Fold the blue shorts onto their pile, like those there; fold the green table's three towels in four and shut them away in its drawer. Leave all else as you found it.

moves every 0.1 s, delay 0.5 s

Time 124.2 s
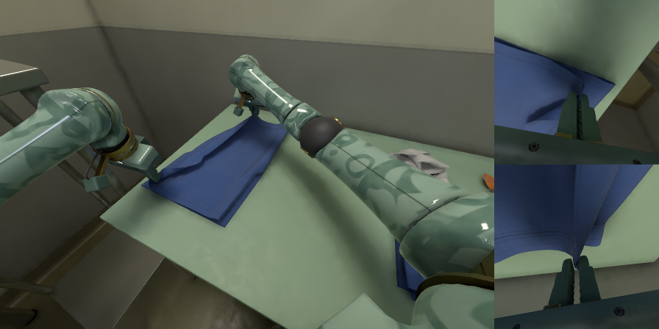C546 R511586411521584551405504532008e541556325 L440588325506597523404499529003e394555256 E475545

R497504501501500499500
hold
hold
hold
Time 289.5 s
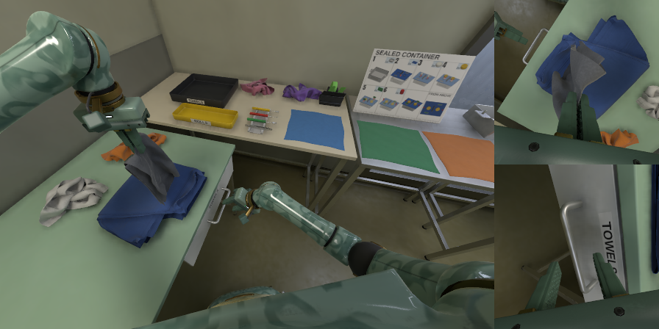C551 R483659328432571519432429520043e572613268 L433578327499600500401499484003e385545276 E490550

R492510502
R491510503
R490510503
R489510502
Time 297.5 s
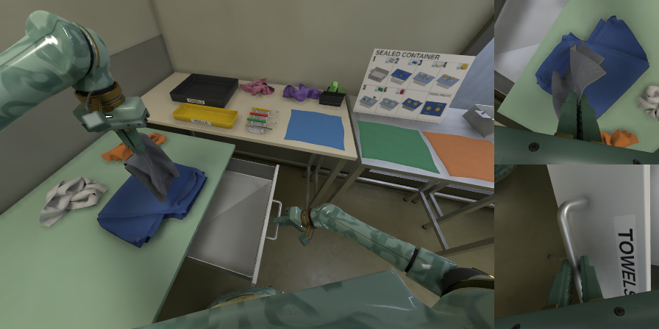C551 R531670315432571519432429519011e608601252 L433578326499600500401499484003e385545277 E490550

R505504499
R508504498500501499500
R509504498
R508504498
R508504498
R509504498
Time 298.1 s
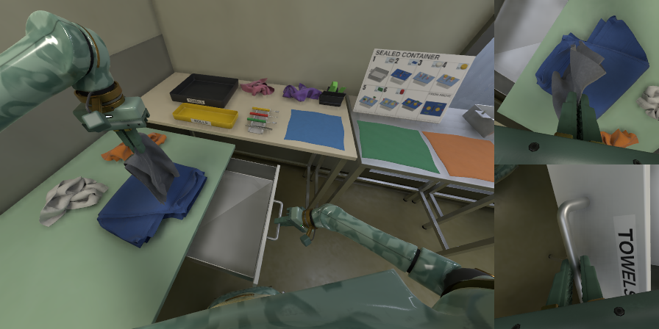C551 R532670314432571519432429519011e609600252 L433578326499600500401499484003e385545277 E490550

R509505498
R509505498
R509505498
R509505498
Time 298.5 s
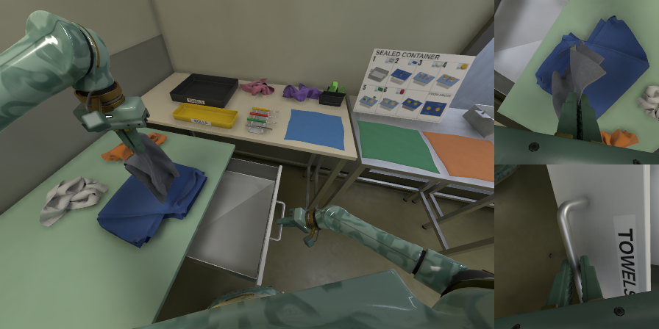C551 R534670314432571519432429519011e611599251 L433578326499600500401499484003e385545277 E490550

R509505498
R509505498
R509505498
R508505498
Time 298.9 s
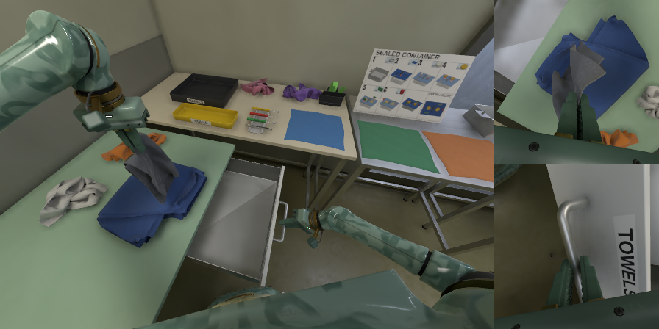C551 R538670313432570520432429519011e613598250 L433578326499600500401499484003e385545277 E490550

R506505498
R504505499
hold
hold
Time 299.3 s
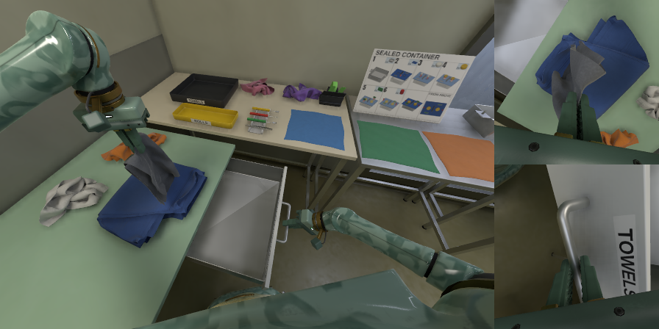C551 R540670312432570520432429519011e614597249 L433578326499600500401499484003e385545277 E490550

R505505499
R508506498
R509506497
R509506497
R509506497
R509506497
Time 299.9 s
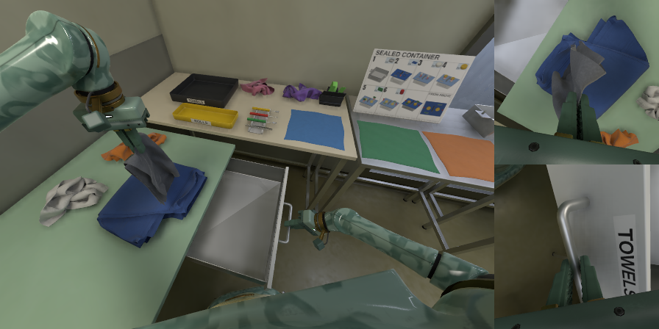C551 R541670312432571520432429519011e615596249 L433578326499600500401499484003e385545277 E490550

R509506497
R509506497
R509506497
R509507497
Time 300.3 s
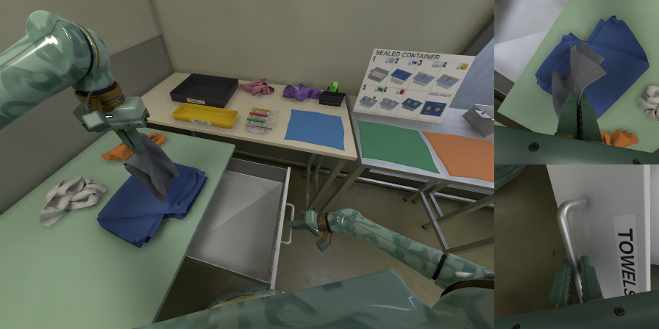C551 R544670311432570520432429519011e616594248 L433578326499600500401499484003e385545277 E490550

R508507497
R509507497
R509507497
R509507497
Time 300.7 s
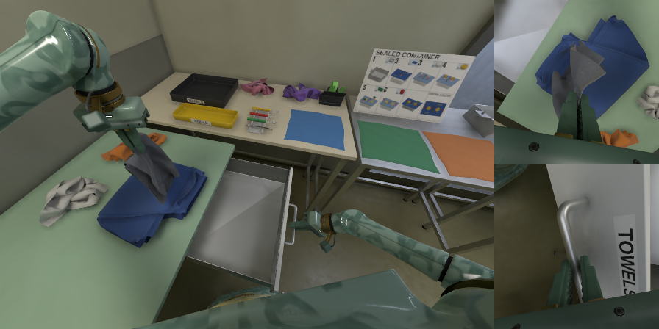C551 R547670310432570520432429519011e617593247 L433578326499600500401499484003e385545277 E490550

hold
hold
R503507499
hold
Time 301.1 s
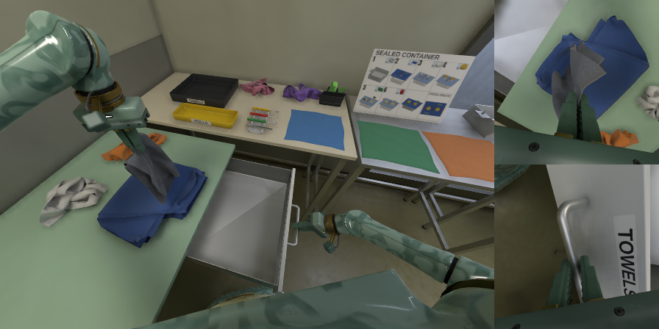C551 R549670310432570520432429519011e618592246 L433578327499600500401499484003e385545277 E490550

hold
R503509499498500498500 L501499500
R503513498e498507502 Le499500501
R503518498e499510503 L501499501e499501502
R503524498e500514504 L501499502e498502504
R501501501500500500500e501500500 L501501502e500500500
R502500501 Le501502500
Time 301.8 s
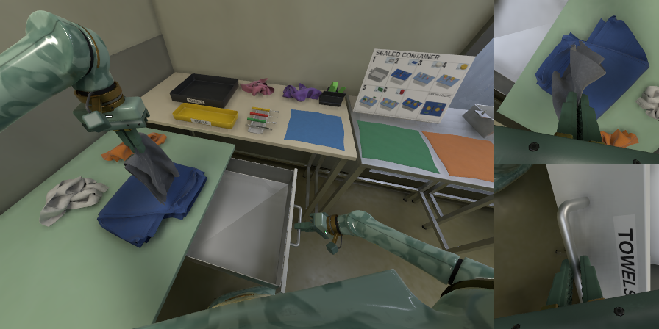C551 R551670309432570520432429519011e619592246 L433578327499600500401499484003e385545277 E490550

L502504501
R499500502
hold
hold
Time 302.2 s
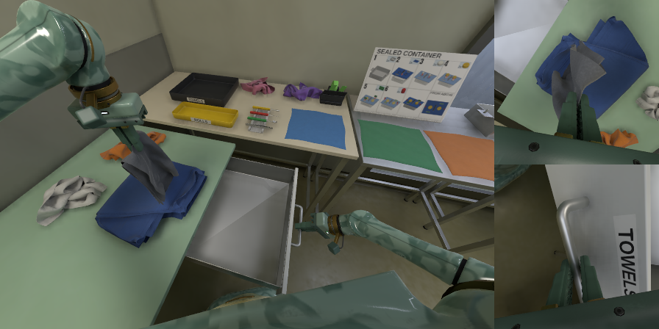C551 R551667309430569520434428519011e621590246 L433574325499600500401499484003e385542277 E490550

hold
hold
L515500502502502500500
L531500505504504500500
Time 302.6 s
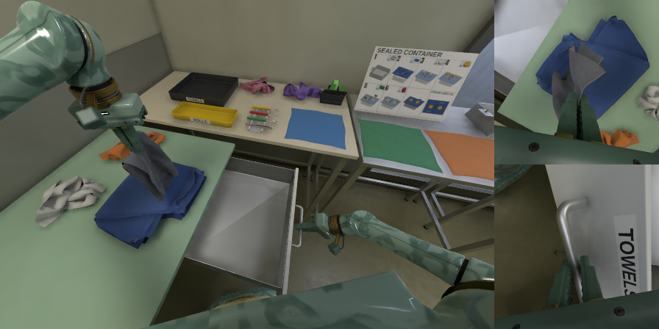C551 R551668308431569520433428519011e620590245 L433575325499600500401499484003e385543276 E490550

L539501506504505500500
L538501506504504500500e522504518
L537501505504504500500e523505517
L537501505505505500500e523505516
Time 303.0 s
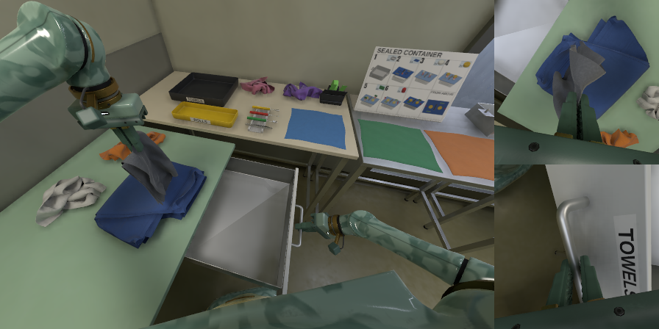C551 R551668308431569520433428519011e620590245 L433575325499600500401499484003e385543276 E490550

L536501506505505500500e523505515
L534501506504504499500
L534501506504504499500
L534502506505505500500
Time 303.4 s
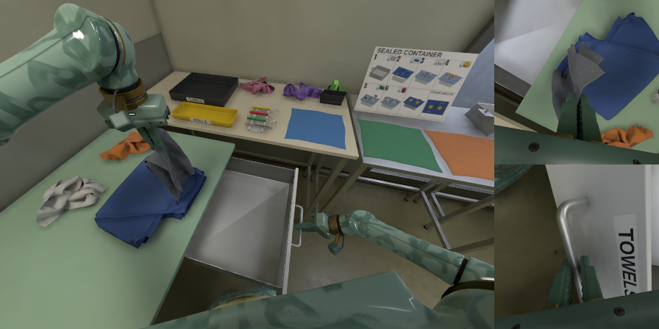C551 R551668308431570520433428519011e620590246 L447576328499600506401500490003e392543283 E490550

L533502506505505500500e526507511
L533502506505505500500e526509510
L532502507505505500500e526508509
L531503507505505500500e526507508
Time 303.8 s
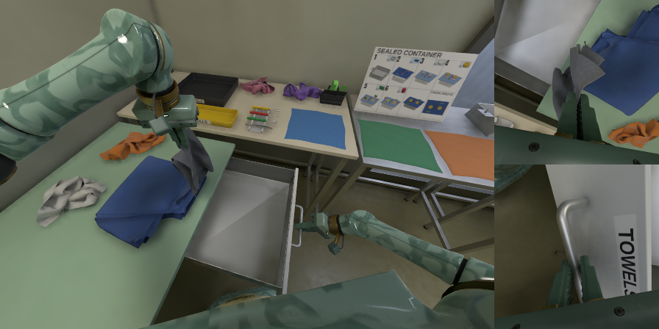C551 R551668308431570520433428519011e620590246 L462576330500599512400500496003e403545290 E490550

L530502507504504499500e525507506
L530502506504504499500e525508505
L529504507504504500500
L528506507503504500500
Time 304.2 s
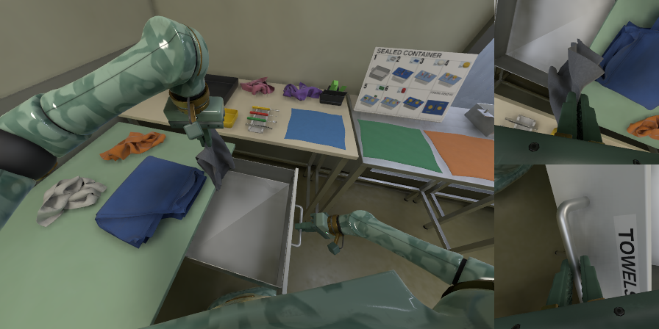C551 R551668308431570520433428519011e620590246 L477577332501598519400500503003e414547294 E490550

L528507507503503499500
L527509507503503499500
L527513507502503499500e527515499
L527515507502503499500e526517498
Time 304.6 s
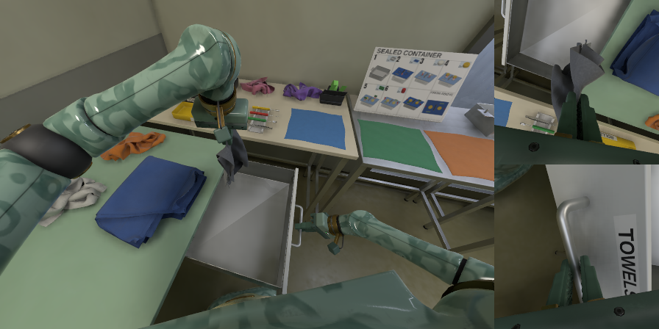C551 R551668308431570520433428519011e620590246 L490578335502597524400500509003e425550297 E490550

L526517507503503499500e525516497
L525518508503503500500e524514495
L525519508502503500500
L525522507502504499500
